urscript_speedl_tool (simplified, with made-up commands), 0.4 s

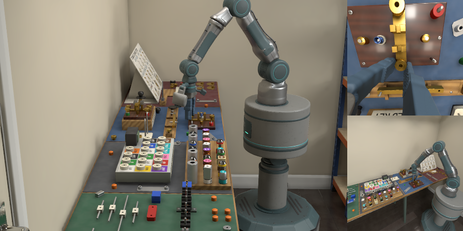R 67 827 2429, -1 100 0, -36 0 -93, 24. Base. Camera 1626, 0 32 95, 100 1 0

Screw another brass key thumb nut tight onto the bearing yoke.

speedl(in_tool([-0.006, -0.005, -0.001, 0.01, 0.00, 0.53]), a=5)
rq_move(253)
set_base([0.000, 0.000, 0.000])
